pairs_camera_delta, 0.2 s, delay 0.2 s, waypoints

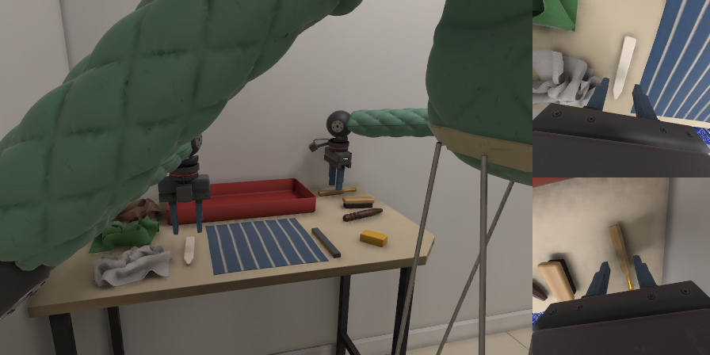R 238 23 1279, -1 95 33, -28 -32 91, 42. L -182 116 865, 1 96 27, 99 -5 16, 42. Base. Camera 417, 0 -96 -28

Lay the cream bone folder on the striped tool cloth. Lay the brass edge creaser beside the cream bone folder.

R: position x=+1 y=+15 z=+5 rotation rx=+1.0 ry=-0.1 rz=+0.0 | L: position x=-2 y=+20 z=+11 rotation rx=+0.0 ry=-1.3 rz=-0.3 | base forward=+0 left=+0 turn_left=+0.0
